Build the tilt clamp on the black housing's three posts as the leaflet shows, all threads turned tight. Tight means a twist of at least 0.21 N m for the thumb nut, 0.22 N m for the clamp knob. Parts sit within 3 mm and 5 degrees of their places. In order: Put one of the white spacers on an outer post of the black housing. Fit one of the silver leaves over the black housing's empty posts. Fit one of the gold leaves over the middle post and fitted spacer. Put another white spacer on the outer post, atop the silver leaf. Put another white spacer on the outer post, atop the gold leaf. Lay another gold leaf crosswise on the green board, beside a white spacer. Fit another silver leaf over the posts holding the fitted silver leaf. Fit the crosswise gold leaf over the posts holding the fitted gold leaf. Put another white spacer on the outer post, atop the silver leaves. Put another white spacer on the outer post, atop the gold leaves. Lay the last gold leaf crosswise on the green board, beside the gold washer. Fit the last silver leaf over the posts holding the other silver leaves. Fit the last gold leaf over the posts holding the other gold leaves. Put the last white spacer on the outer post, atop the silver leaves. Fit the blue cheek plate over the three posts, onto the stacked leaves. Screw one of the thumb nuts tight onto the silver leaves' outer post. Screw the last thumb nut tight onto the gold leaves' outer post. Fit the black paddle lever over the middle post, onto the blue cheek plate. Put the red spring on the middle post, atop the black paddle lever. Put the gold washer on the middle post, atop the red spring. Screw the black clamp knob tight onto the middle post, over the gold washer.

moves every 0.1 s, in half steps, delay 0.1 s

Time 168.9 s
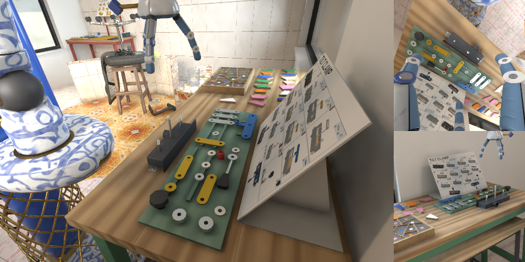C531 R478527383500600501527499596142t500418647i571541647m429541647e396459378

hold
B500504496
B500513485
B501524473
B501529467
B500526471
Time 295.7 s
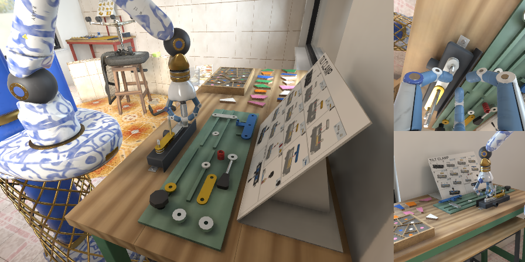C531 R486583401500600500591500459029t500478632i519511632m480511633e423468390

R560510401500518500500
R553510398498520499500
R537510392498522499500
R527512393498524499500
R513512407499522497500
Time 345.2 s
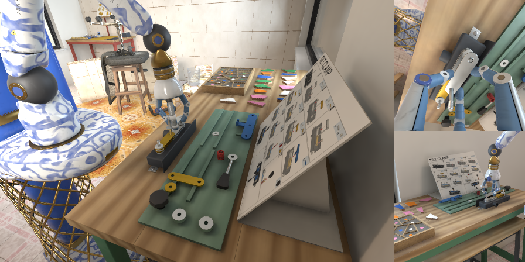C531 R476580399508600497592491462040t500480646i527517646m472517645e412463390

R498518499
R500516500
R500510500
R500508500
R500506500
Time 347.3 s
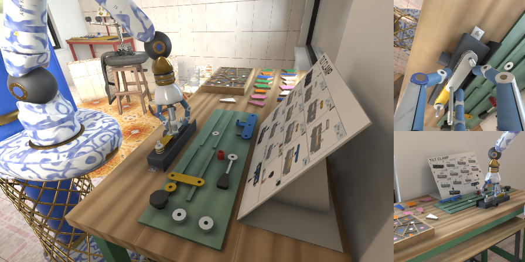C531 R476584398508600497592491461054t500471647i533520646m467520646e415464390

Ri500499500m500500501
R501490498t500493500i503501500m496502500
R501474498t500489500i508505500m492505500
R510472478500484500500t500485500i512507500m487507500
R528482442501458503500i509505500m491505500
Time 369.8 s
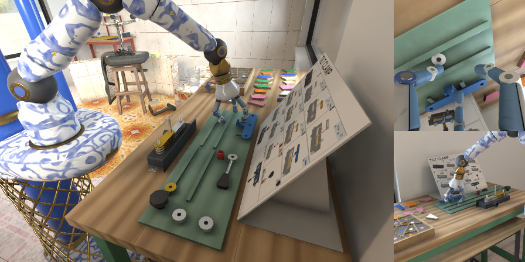C531 R530591426528596507593471523067t500458644i536520644m464521644e448490394

R513502528
R512502530
R513502528
R513502528
R512502530
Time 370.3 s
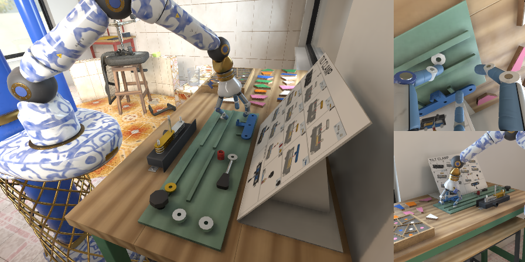C531 R533591433528596507593471523067t500458644i536520644m464521644e450493398

R512502530
R512502530t500501501
R513502528
R513502528
R513502528
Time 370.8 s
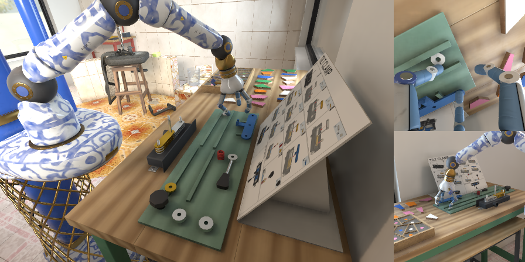C531 R536591440528596507593472523067t500458644i536520644m464521644e452497403

R511502523
R509502516t500502500
hold
hold
hold
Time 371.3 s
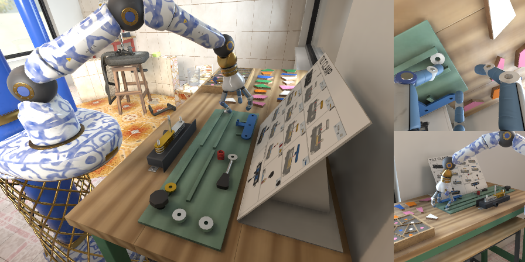C531 R538591445528596507593471523067t500457645i536520644m464521644e454500406

R500502500t500502499
R497502497t500503499
R492500493
R485500488
R482500491
R484500503t500499500
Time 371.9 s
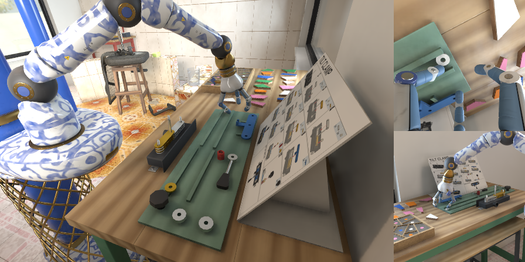C531 R535591444528596507593471523065t500460644i536520644m464521644e452497405

R491502512t500498501
R500502517
R505504517t500497501
R503504514
R503502510
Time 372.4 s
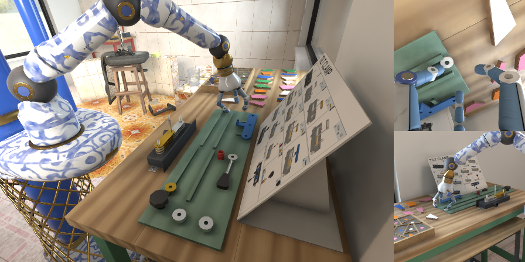C531 R535591446528596507593471523066t500459644i536520644m464521644e452497406

hold
Rt500498500
hold
hold
R499488502501502498500t500502497i498499496m502499496
R497476503500508500500t500507493i493496490m507496490
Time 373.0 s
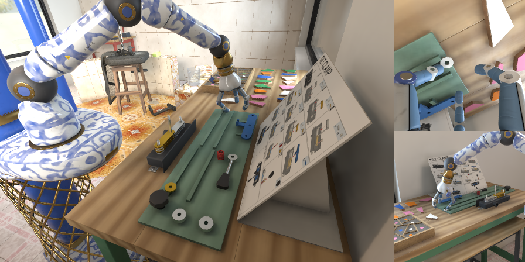C531 R535591447528596507593471523067t500458644i536520644m464521644e452498407

R492478504500528506500t500513489i490494489m510494489
R490488505500550513500t500512491i490495492m510494492
R485498505500570517500i491495496m509495496
R481506506503584520500i494497499m506497499
R481510506507588522500t500502500i496497500m505497500
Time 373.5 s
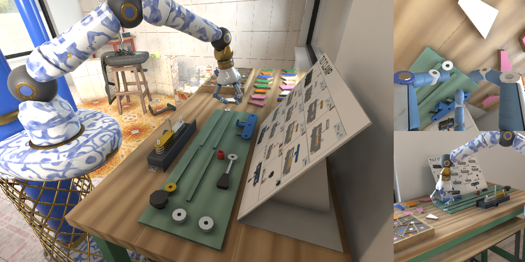C531 R531588448516599496595483473036t500472633i522513633m478513633e452501415

R482512504509586521500t500504500
R484510503511576517500t500496502i498498499m503498499
R486508503511558510500t500504497i490495495m509495495
R491504501506536507500t500502499i498499499m502499499
R496502500503516503500t500508497i495497497m505497497
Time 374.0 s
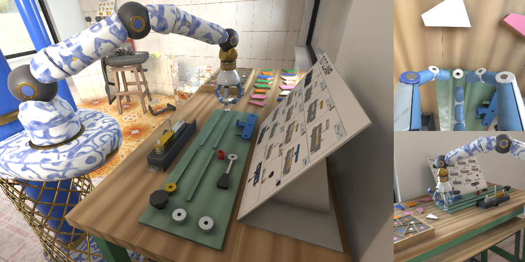C531 R527590449502600499565499424026t500474632i516509631m484509631e454507417

R500502500502506501500t500502501i505503502m495503502
Ri504502502
hold
hold
hold
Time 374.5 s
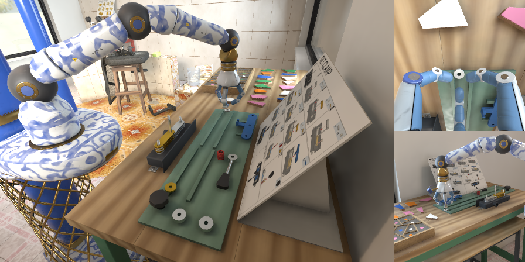C531 R527591449501600500561500421028t500477632i519511632m481511632e454507417

R498514499500498500500
R497530497
R499534497
R498528499
R500514500
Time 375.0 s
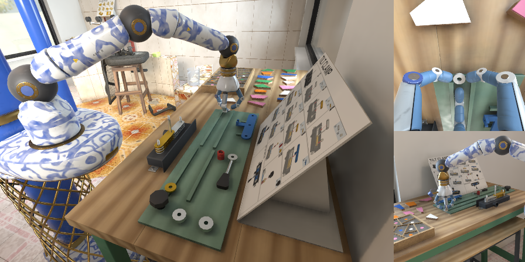C531 R526597449500600500562500421029t500477632i519511632m480511632e455509417

R500504500
hold
Rm500500501
Rt500500501
Ri501501501
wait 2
R500500500
R500498500t500503500i498499500m502499500
R500496500t500505500i496497500m504497500
hold
Rt500504500i496497500m504497500
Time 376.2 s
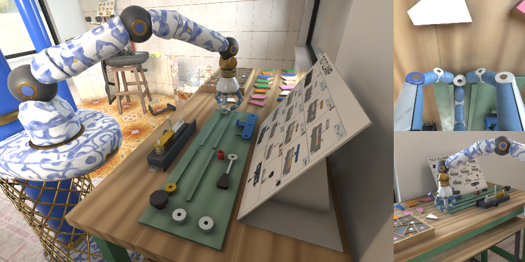C531 R526597449501600500562500421023t500481633i517510633m483510633e455509417

Rt500504500i495498500m505498500
Ri495498500m505498500
Rt500499499i499500499m501500499
Rt500501498i496498497m503498497
Rt500503497i494497495m505496496
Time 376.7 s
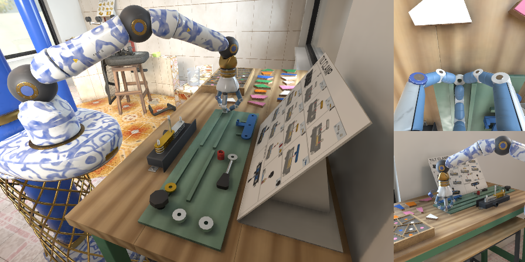C531 R526597449501600500562500421017t500483633i515508633m486508633e455509417

Rt500504497i494496495m506496496
Rt500505497i493496495
Rm507496495
R500500500
R500498500i493495495
R500488500
R495474496499498502500
R476464478499492502500
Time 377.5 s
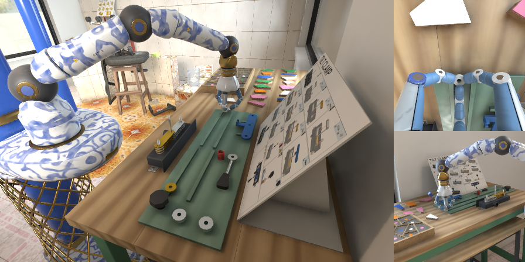C531 R526594449500600500562500422017t500483632i514508633m486508632e455508417

R456462458500486500500
R435464438500480500500
R423468425500474500500
R418468421499472502500e444414439
R416468420499472502500
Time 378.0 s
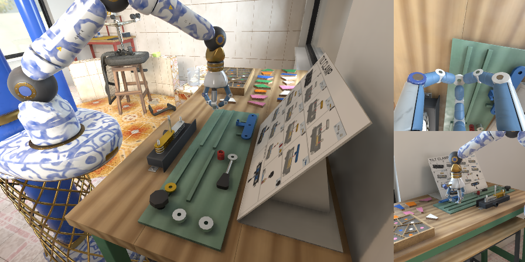C531 R511586434501600500575499433017t500483632i514508633m486508632e445489408

R416470420499474502500m506495496
R416470420499474504500
R420470422499472504500
R423474425499474504500
R437486439499480502500
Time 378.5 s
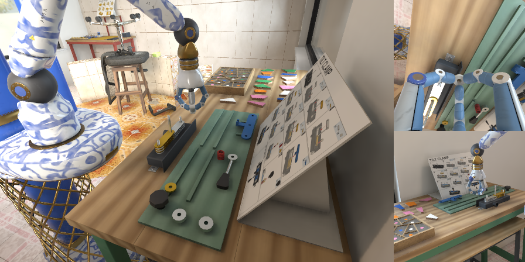C531 R489578413501600500589499455017t500483632i514508633m486508632e426470394

R456500458499486502500
R479510477499492502500
R493510491
R501506498499500502500
hold
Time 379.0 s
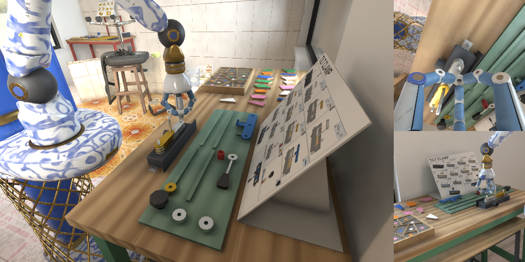C531 R481579405500600500593500463017t500483632i514508633m486508632e419465390

hold
hold
hold
R497500509
R495502519i494494495m506495496
R496504518
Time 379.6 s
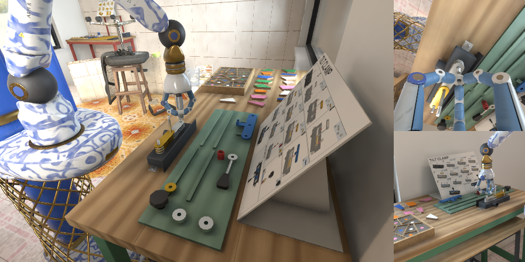C531 R481579407500600500593500463017t500483632i514508633m486508632e419465391

R497506509
R499514504
R499524502
R499528502
R500524500
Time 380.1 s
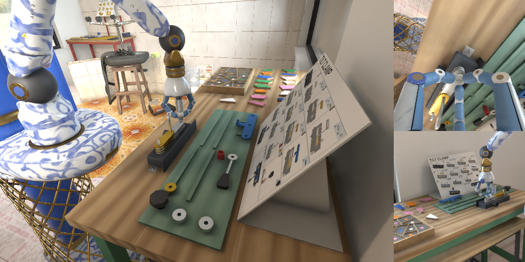C531 R480583409500600500593500463017t500482633i515507632m486508632e421466392

R500518500
R500510500
R500504500
hold
hold
R500500500
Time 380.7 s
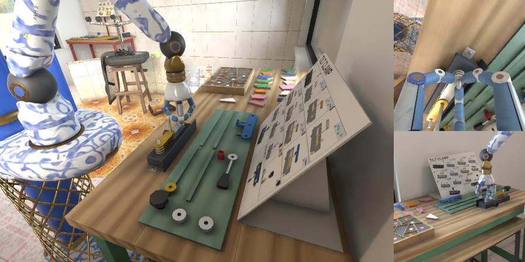C531 R480586409500600500593500463017t500482633i515506632m486508632e423468392

hold
hold
Ri493497496m505494496
R500500500
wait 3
Rt500504497i495497497m505498497
Rt500501499i499499499m502500499
Rt500499500i501500500m500501500
Rt500498500i501501500m499501500
Rt500497500i502501500m498501500
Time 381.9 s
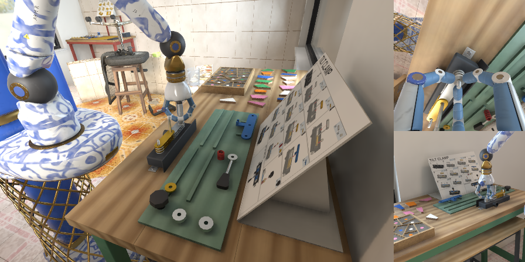C531 R480586409500600500593500463018t500482632i515507632m484506632e423468392

Rt500497500i503502500m497502500
Rt500496500i505503500m495504500
Ri504503500m496504500
Ri503503500m498504500
hold
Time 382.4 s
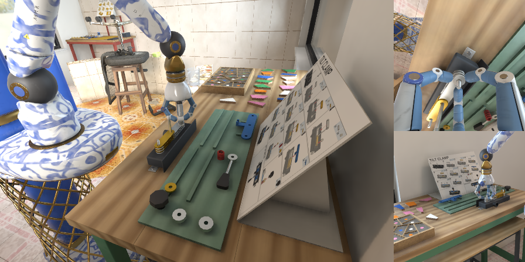C531 R480586409500600500593500463028t500477633i519510632m480509632e423468392

R500498500
R500490500
R498482499
R499478497
R501480498
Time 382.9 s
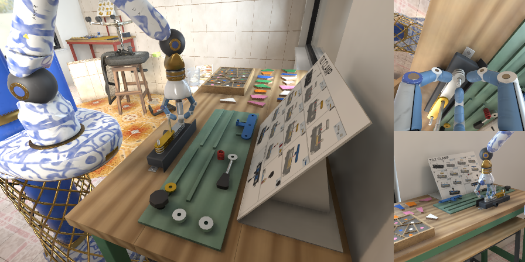C531 R480583409500600500593500463030t500477632i521511632m480511632e421467392

R500488500
hold
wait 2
Rt500497503i502502503m497502503
Rt500484512i514508512m486509512
Rt500467515i533519516m467519516
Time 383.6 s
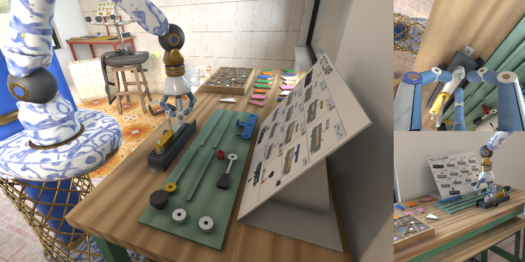C531 R480581409500600500593500463031t500476633i521512633m479512633e420466392

Rt500454512i540523512m460523512
Rt500458504i535520504m465520504
Rt500473499i523514498m477514498
Rt500486498
Rt500495498
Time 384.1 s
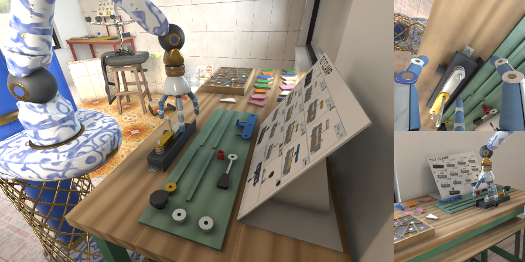C531 R480581409500600500593500463136t500423648i566538648m434538648e420466392

Rt500499499i501500499m499500499
R502488501t500509500i495497500m505497500
R504474500t500514500i490494500m510494500
R525474501i490494500m510494500
R561490501t500508499i491495499m509494499
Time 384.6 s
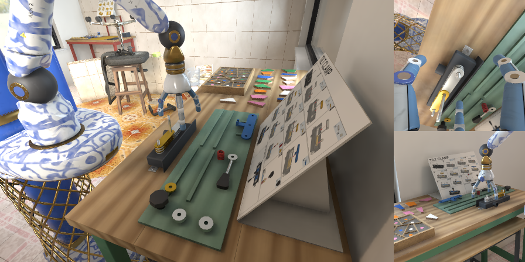C531 R481579409500600500593500463133t500426647i565538647m435538647e419465392

R593506502t500505500i491495500m509494500
R612516503t500504500i491495500m509495500
R624520505t500505500i496497500m505498500
R626524504501502498500t500506500i496498500m503498500
R625522503t500500501i494497500m506497500
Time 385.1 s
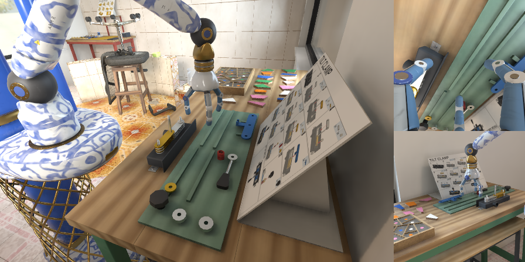C531 R506580410499600500593501463106t500437647i552530647m448530647e437478392

R626522504t500510501i481489499m519489499
R613520505t500501500i500499500m501500500
R592516504t500507499i495497500m505497500
R565512503499502497500t500498499i510506500m490506500
R536508500i506504500
